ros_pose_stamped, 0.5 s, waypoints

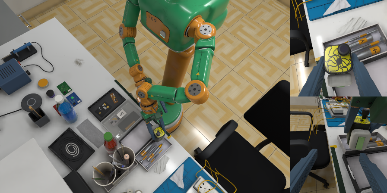R 300 210 66, 23 90 -36, 97 -24 0, 80. L 364 283 80, 10 55 -83, 98 -20 -1, 44. Camera 644 450 1030, -34 -32 -89, -74 67 4
right_pose: {position: {x: 0.3003, y: 0.2096, z: 0.0657}, orientation: {x: -0.649, y: -0.509, z: -0.446, w: 0.347}}
right_gripper: {position: 0.0800}
left_pose: {position: {x: 0.3639, y: 0.2827, z: 0.0800}, orientation: {x: -0.742, y: -0.602, z: -0.225, w: 0.190}}
left_gripper: {position: 0.0437}

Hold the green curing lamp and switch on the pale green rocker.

right_pose: {position: {x: 0.3077, y: 0.2331, z: 0.0565}, orientation: {x: -0.650, y: -0.511, z: -0.446, w: 0.344}}
left_pose: {position: {x: 0.3639, y: 0.2828, z: 0.0802}, orientation: {x: -0.742, y: -0.602, z: -0.224, w: 0.190}}
left_gripper: {position: 0.0347}
